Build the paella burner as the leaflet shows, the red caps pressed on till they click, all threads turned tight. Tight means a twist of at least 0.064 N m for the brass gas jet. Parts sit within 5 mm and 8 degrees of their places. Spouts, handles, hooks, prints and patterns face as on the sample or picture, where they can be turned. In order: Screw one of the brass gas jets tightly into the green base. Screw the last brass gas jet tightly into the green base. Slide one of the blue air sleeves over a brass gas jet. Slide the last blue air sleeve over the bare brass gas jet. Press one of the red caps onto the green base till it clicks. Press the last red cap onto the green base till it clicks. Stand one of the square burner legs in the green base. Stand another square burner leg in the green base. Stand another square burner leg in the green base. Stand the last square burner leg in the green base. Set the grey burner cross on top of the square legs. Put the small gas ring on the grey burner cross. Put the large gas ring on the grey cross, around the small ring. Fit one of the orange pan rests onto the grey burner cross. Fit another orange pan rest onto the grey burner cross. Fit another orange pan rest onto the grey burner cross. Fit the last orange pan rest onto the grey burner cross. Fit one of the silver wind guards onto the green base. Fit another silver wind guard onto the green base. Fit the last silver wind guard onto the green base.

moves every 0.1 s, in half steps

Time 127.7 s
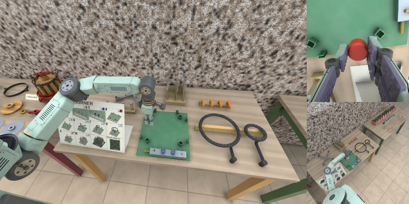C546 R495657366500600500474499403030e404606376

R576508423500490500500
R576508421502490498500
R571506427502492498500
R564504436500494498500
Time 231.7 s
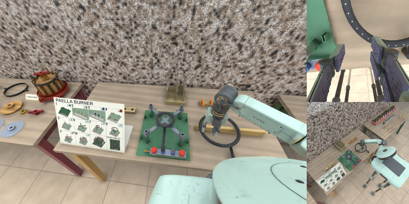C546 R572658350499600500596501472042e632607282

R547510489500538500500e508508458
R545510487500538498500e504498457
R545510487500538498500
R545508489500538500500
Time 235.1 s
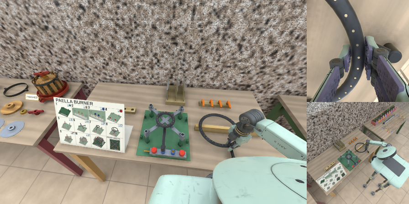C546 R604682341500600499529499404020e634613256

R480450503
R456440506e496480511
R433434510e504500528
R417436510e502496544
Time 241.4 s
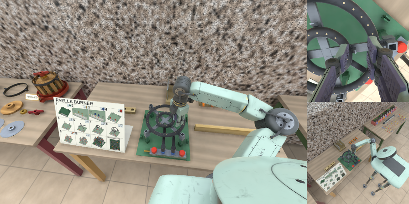C546 R532654367501600503551502414030e611608326

R552488595498460498500e497530519
R550490596498462498500e489518520
R550490596498462500500e485490510
R550488592500462500500e481484511
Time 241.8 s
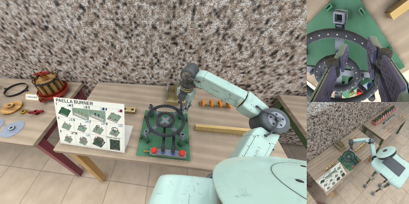C546 R543651387500600500573500432030e609612330

R546486582502466500500
R536490569500472500500
R525494549500480500500
R514498528502488498500
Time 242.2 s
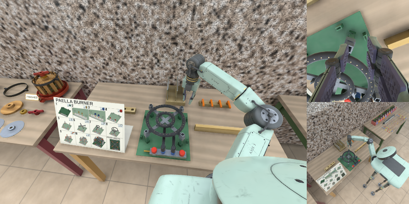C546 R551649401499600499586500449030e605612334

R506498513
hold
hold
R500500500
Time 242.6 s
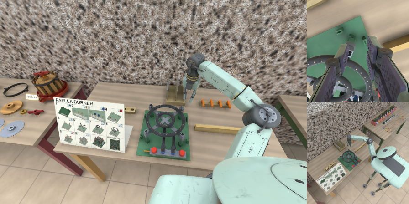C546 R552649403501600500587499451030e604611334

B500499500
B505495500
B513488500
B522479500
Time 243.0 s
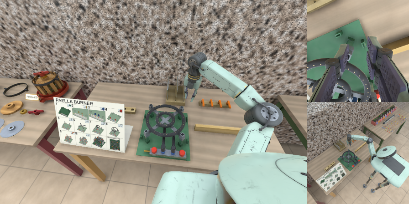C546 R555649406501600500587499451030e607611336

B530472500
B536466500
B540463500
B540462500
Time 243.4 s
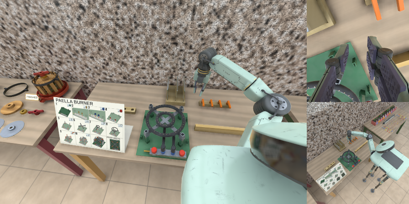C546 R570649417501600500587499451030e622611348

B539464500
B536467500
B529473500
B521480500
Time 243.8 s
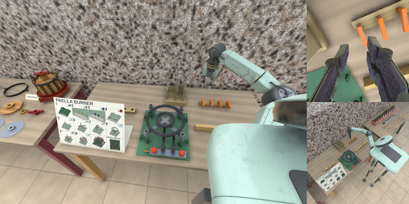C546 R587649432501600500587499451030e639611361

B513488500
hold
hold
hold
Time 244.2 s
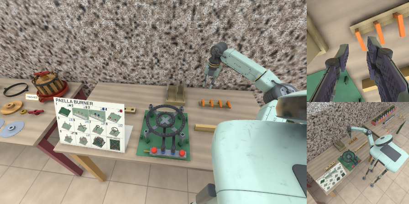C546 R589649433501600500587499451030e642611364

hold
hold
hold
hold
R500508500500496500500
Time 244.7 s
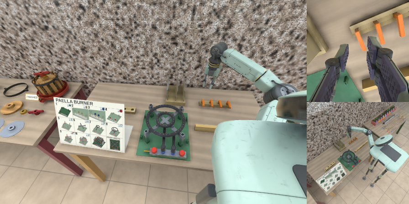C546 R589649433501600500587499451030e642611364

R500518500500490500500
R500536502500482500500
R500550502500474500500
R500560502500470500500
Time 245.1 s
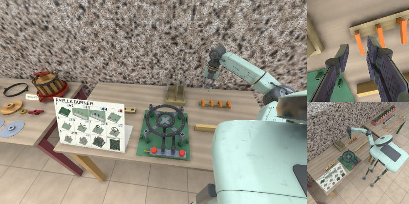C546 R589656433501600500592499462030e643615364

R500560502500468502500
R498554502500470502500
R500546500500474500500
R500532500500482500500
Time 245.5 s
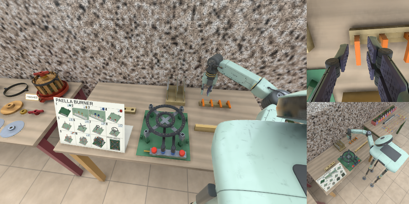C546 R589667434500600500599500483030e645622365

R500520500500490500500
R500508502
hold
R500500500
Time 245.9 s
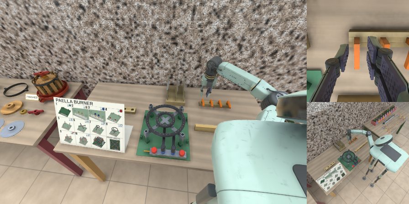C546 R589670434500600500599500487030e646623365

hold
hold
hold
R498500500
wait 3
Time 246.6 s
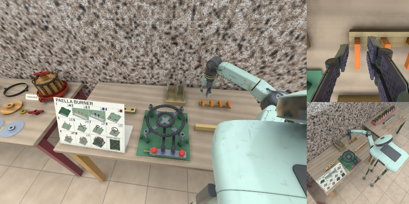C546 R589670434500600500599500487030e645623365

R499510490504500499500
R497522482506500501500
R495538480508500501500
R498546484506500499500
